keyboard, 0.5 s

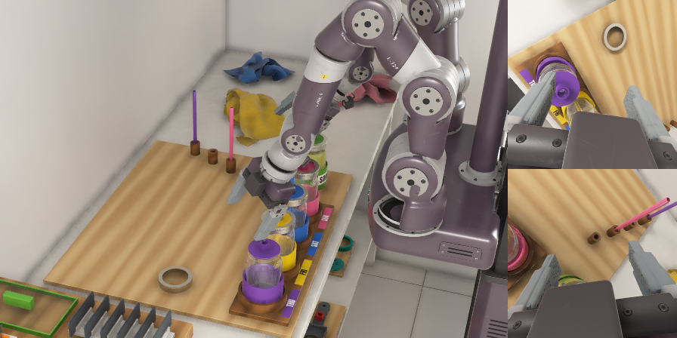R 113 1019 1813, -69 72 -2, -50 -46 74, 90. L 10 979 1374, -40 91 10, -55 -32 77, 90. Base. Camera 1211, 1 53 85, 100 -2 0

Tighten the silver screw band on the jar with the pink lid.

R> d58 r10 s74 k29 q7 j10 L> d55 f15 w131 i8 q21 l16
